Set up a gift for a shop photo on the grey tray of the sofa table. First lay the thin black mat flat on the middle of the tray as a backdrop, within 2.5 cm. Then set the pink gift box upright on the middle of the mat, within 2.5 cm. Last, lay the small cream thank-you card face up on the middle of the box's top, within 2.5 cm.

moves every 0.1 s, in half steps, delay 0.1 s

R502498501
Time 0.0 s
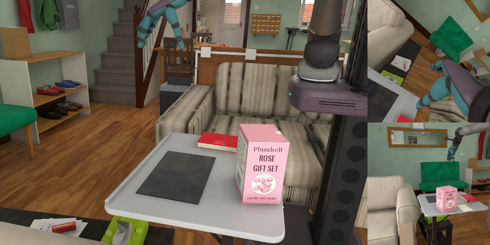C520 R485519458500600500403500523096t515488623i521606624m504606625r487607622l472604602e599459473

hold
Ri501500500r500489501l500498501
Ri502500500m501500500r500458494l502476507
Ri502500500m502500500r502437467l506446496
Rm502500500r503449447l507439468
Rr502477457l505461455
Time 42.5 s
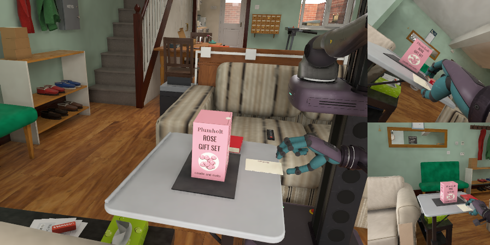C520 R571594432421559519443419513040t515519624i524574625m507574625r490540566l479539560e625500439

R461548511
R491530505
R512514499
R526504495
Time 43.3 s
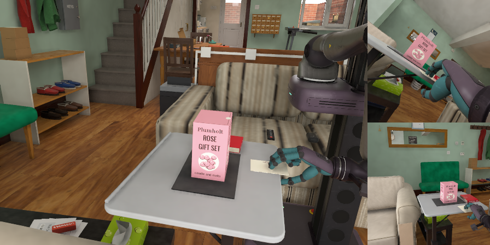C520 R570602432421558518443419513043t515519624i524577626m506578626r490540566l479539560e624508437

R520478497i499495499m500494499
R518474497i499495499m500495499
R520476497i500499500m500499500e505482505
Ri500502500m500502500e499490502
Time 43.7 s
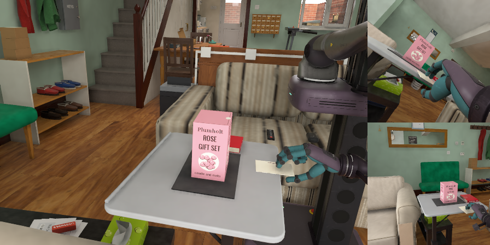C520 R574598431421559518443419513038t515519624i523572625m506572625r490540566l479539560e626505437

R508492500
hold
hold
R502498501t500505500i500496500m500496500
R505498503
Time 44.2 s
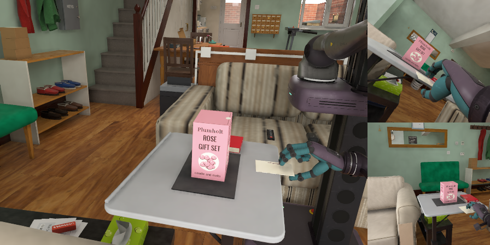C520 R575598431421559518443419513040t515519624i523574625m506574625r490540566l479539560e626504437

Rm500496500
R503500503t500504500i500497500m500496500
Ri500497500m500496500
Rt500504500i500497500m500496500
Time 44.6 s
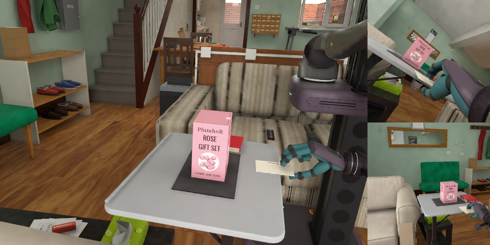C520 R576597431421559518443419513029t515525624i523569625m506568625r490540566l479539560e626504438

Rt500504500i500497500m500496500
R501498502t500504500i500497500m500496500
Rt500504500i500497500m500496500
Rt500504500i500497500m500495500
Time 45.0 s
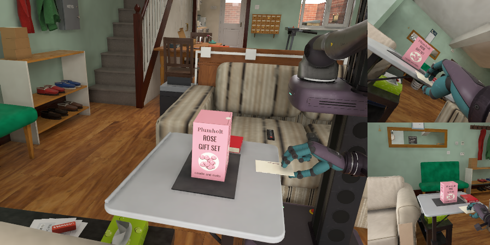C520 R576598431421559518443419513020t515530624i523565625m506563625r490540566l479539560e626504438

Rt499504500i500497500m500495500
Rt499504500i500497500m500495500
Rt500504500i500502500m500495500
Rt500504500m500495500
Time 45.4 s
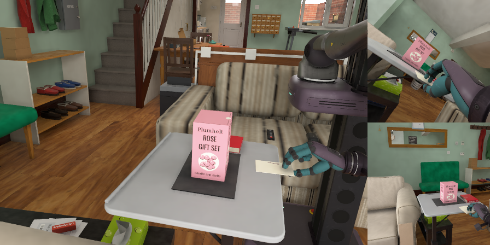C520 R576597431421559518443419513012t515534624i523562625m506558625r490540566l479539560e626504438

Rt500504500m500498500
R501496502t500504499i500498500m500498499r500500499
R502476501t501511496i499493499m500494497r500500497l500500498
R502450499501500502500t502518492i499490497m500490494l501500497
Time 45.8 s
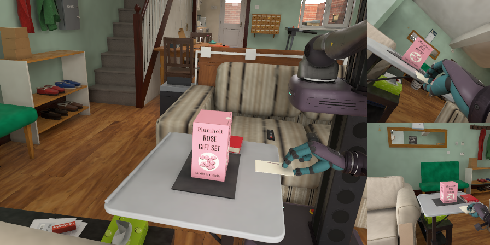C520 R576597431421559518443419513009t515536625i523564625m506556626r490540566l479539560e626504438

R498416499500500508500t502517492i499492497m499489494r500500497
R489394499502500514500t501514494i500495498m499488493r500500497l501501497
R481378499504500522500t501511496i500496499m499488494r500500497
R475372499507500525500i499494499r500500497l501500498e503430532
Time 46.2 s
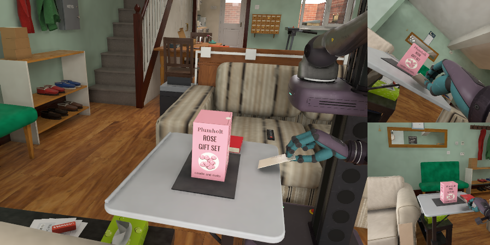C520 R575586431419556519446417513000t516544621i523557623m506554624r490540563l479539557e627495441

R470370498507500527500t500510497i499494498m499491496r500500497l500500498e488436532
R464370495505500528500t500510496i499493498l500500498e482440532
R447378494506500531500t500511496r500501497l500500498e481452528
R429394490507502533500
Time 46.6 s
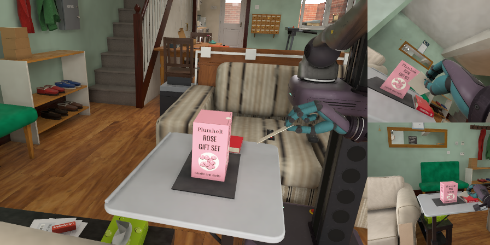C520 R570563430412543520458410509000t516544622i523557624m506553625r490540559l479540554e626483446

R405428486507502533500i499492497m499490495l500501498
R386460483506500531500
R375492482507500527500r499501499
R377512482506500523500
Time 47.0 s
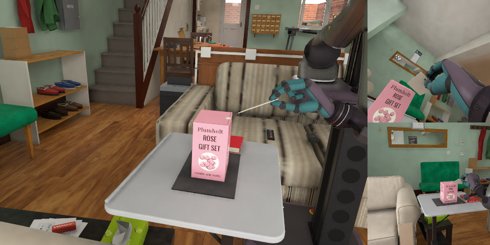C520 R556548427406525523476403506000t516544622i523556624m506552625r490541557l479541552e622481448

R398522484
R425524489500498508500t499512495r500502499l500501500
R457516495
hold
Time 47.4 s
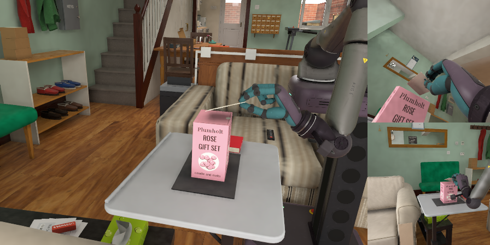C520 R537550424404514524486401503000t516544622i523556624m506552625r490542556l478541551e615491443

hold
hold
hold
hold
R503518503
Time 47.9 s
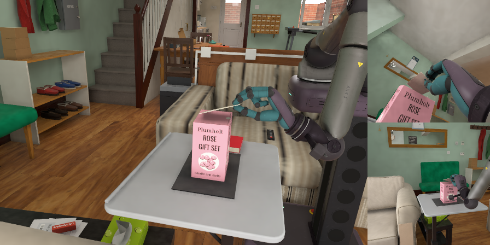C520 R535551424404514523487401504000t516544622i523556624m506552625r490543556l478542551e613492443

R504536505t499511496i498491496
R504546505
R501542504
R501526502
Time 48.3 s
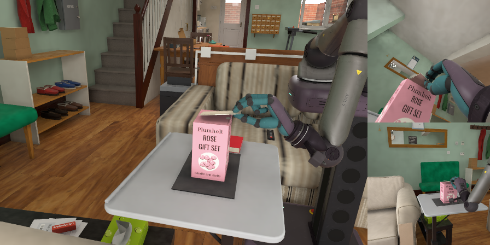C520 R535557424404514523487401503000t516543623i522555623m506552625r490543556l478542551e613496441

hold
hold
Rt499514495i500494498
hold
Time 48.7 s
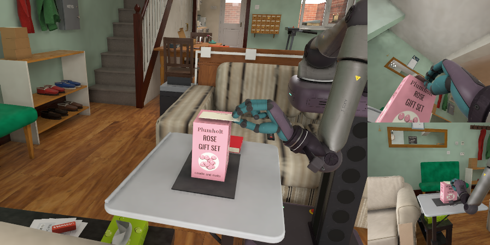C520 R535559424404514523487401504000t515542623i522554623m506553625r490543556l478542551e613499440

Rt499510496i499496498m499492496
Rt500503499i499498499m500497499
Rt500499500i499501500m500501500
Rt500497500i500503500m500503500
Rt500495499i500505500m500505499
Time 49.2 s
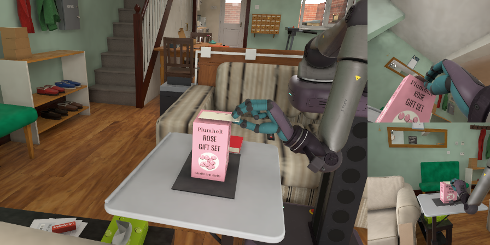C520 R535559424404514523487401504000t515541624i522555623m506554626r490543556l478542551e613499440

Rt500480500i501519502m500517499r500498504l501498502
Rt500476501i501524502m500524500r500499503l501497503
Ri501517501m500519500r500498507l500498505
Rr500500504l500499504
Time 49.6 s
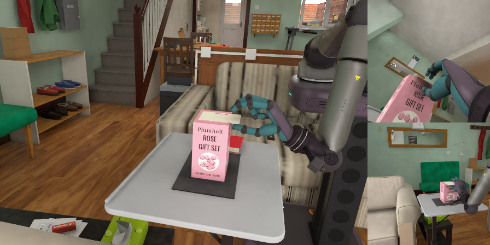C520 R535559424404514523487401504045t515518624i523578625m506577625r490541560l479539554e613499440

Rt500496500i500501500r500500504
Rr500500502l501500502
Rr500500502
Rr500500502l501500502
R501500502
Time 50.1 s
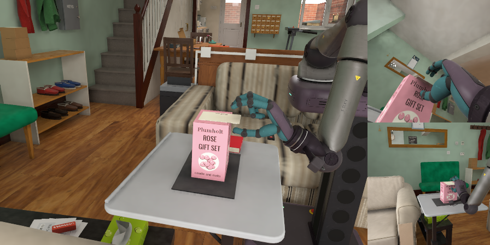C520 R535559424404514523487401504050t515514624i523579625m506579625r490541565l479539558e613499440

Rr500499501l500500501
Rr500499501
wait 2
R502500501
R520498499
R540498493499500498500
R559490488499500490500
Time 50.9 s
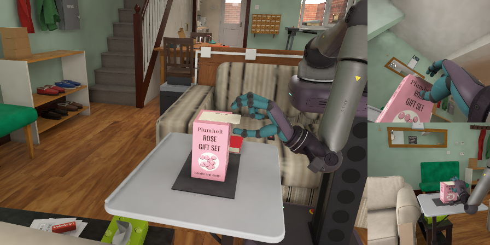C520 R537560424404514523487401504050t515514624i523579625m506579625r490540566l479539559e614499440

R566484484497500480500e525450516
R563476487494500471500e518430526
R555472487491500465500
R549470489489500461500
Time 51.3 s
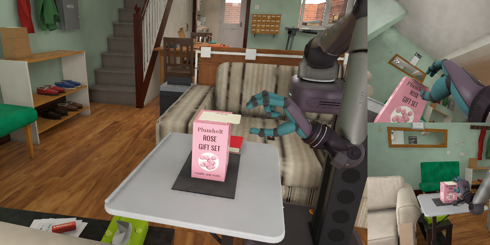C520 R547557422406526522475403506050t515514624i523579625m506579625r490540566l479539559e618488444

R545470490489500461500
R543472490491500461500
R537474492492500465500
R529480494494500471500
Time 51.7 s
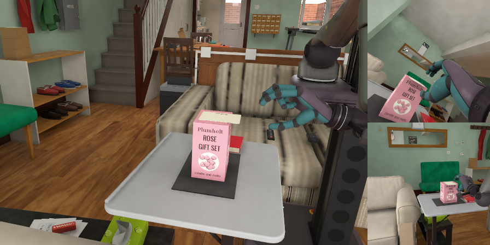C520 R554554420413545520456411510050t515514624i523579625m506579625r490540566l479539559e618478450

R522484496494500479500
R514492498496500486500
hold
R502498501
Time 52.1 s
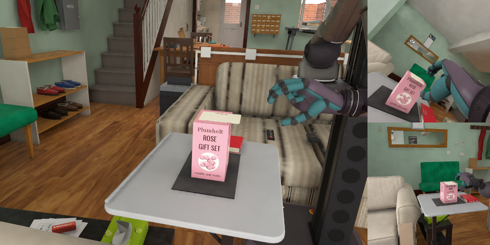C520 R559552418420558518444418513050t515514624i523579625m506579625r490540566l479539559e618470455

hold
hold
hold
hold
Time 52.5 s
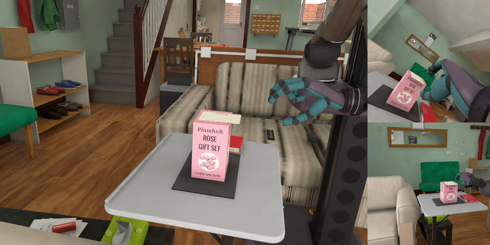C520 R559552418421559518443419513050t515514624i523579625m506579625r490540566l479539559e618470456

hold
hold
hold
hold
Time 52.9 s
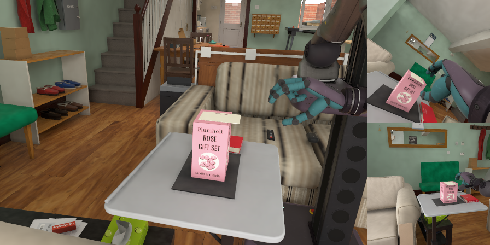C520 R559552418421559518443419513050t515514624i523579625m506579625r490540566l479539559e618470456

done
